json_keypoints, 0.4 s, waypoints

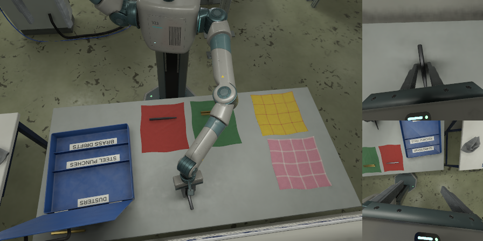R 432 -369 1490, 0 0 -100, 0 -100 0, 128. L 862 201 899, 26 10 -96, 36 -93 0, 34. Base. Camera 1045 143 2045, -45 -2 -89, -11 99 4
{"right": {"points": [432.3, -369.3, 1610.3, 432.1, -295.1, 1490.5, 432.1, -443.1, 1490.2]}, "left": {"points": [831.3, 189.7, 1014.5, 871.7, 176.4, 899.1, 852.4, 226.5, 899.0]}, "base": [0.0, 0.0, 0.000]}

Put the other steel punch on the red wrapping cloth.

{"right": {"points": [432.3, -369.0, 1610.3, 432.2, -294.9, 1490.4, 432.2, -442.9, 1490.2]}, "left": {"points": [830.9, 189.8, 1013.4, 870.2, 179.7, 898.0, 853.3, 223.3, 897.9]}}
